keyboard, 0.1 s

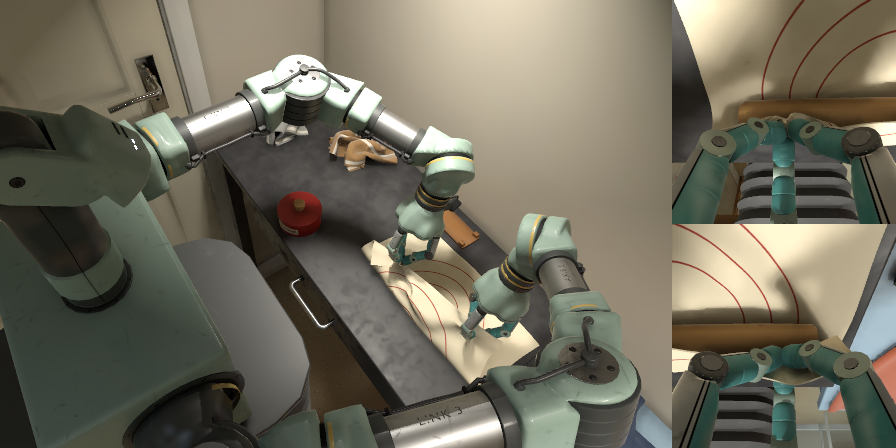R 260 825 385, -24 96 -16, 9 -14 -99, 0, tips 0 -8 143, 7 1 142, -6 4 143. L 143 827 548, -24 96 -16, 88 15 -45, 0, tips 0 12 145, 6 -3 144, -5 -3 144. Base. Camera 1732, 1 80 60, 100 -2 0

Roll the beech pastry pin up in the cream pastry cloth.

R> d2 f1 w2 j1 z6 L> d2 f1 w1 j1
